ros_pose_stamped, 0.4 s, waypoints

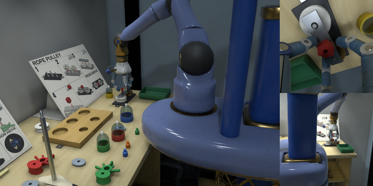R 455 -298 59, 0 -1 -100, 56 -83 1, 38, tips 0 -27 147, 23 14 146, -24 13 147. Base. Camera -30 780 494, 32 -87 -36, -94 -33 -3
pose: {position: {x: 0.4545, y: -0.2977, z: 0.0591}, orientation: {x: 0.956, y: 0.295, z: 0.001, w: 0.003}}
gripper: {position: 0.0384}
thumb: {thumb_x: 0.0000, thumb_y: -0.0271, thumb_z: 0.1466}
index: {index_x: 0.0234, index_y: 0.0141, index_z: 0.1462}
middle: {middle_x: -0.0236, middle_y: 0.0133, middle_z: 0.1467}
base: {forward: 0.0000, left: 0.0000, turn_left: 0.000}

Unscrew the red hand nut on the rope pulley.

pose: {position: {x: 0.4534, y: -0.2979, z: 0.0588}, orientation: {x: 0.987, y: -0.160, z: 0.002, w: 0.001}}
thumb: {thumb_x: 0.0000, thumb_y: -0.0267, thumb_z: 0.1467}
index: {index_x: 0.0236, index_y: 0.0141, index_z: 0.1461}
middle: {middle_x: -0.0234, middle_y: 0.0130, middle_z: 0.1467}
base: {forward: 0.0003, left: -0.0002, turn_left: 0.000}
